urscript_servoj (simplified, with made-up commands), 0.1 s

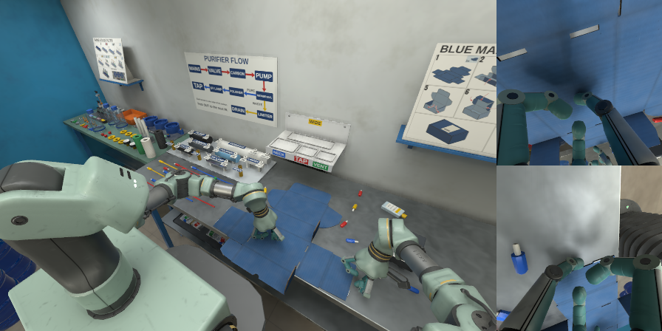R joints 74 46 -92 82 -115 97 49, 485 -292 15, -21 13 -97, -69 68 24, 9, tips 0 0 146, 17 9 108, -17 10 108. L joints 66 25 -84 98 -139 87 63, 493 28 16, 12 -25 -96, 96 27 5, 10, tips 0 -1 145, 16 -10 108, -16 -10 108. Torso joints 394. Base. Camera 22 -254 784, 63 50 -59, 57 -82 -8
right: servoj([1.2894, 0.8067, -1.6065, 1.4235, -2.0058, 1.6856, 0.8501])
right: rq_move(238)
right: set_thumb([0.000, 0.000, 0.146])
right: set_index([0.017, 0.009, 0.108])
right: set_middle([-0.017, 0.010, 0.108])
left: servoj([1.1551, 0.4349, -1.4716, 1.7171, -2.4335, 1.5099, 1.1021])
left: rq_move(237)
left: set_thumb([0.000, -0.001, 0.145])
left: set_index([0.016, -0.010, 0.108])
left: set_middle([-0.016, -0.010, 0.108])
set_torso([0.394])
set_base([0.000, 0.000, 0.0000])

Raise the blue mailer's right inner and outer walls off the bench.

right: servoj([1.2817, 0.7848, -1.6063, 1.4202, -2.0129, 1.6787, 0.8679])
right: set_thumb([0.000, -0.001, 0.147])
right: set_index([0.016, 0.009, 0.108])
left: servoj([1.1256, 0.4231, -1.4833, 1.6836, -2.4443, 1.4855, 1.0983])
left: rq_move(204)
left: set_thumb([0.000, 0.028, 0.156])
left: set_index([0.016, -0.009, 0.108])
set_base([0.000, 0.000, 0.0002])
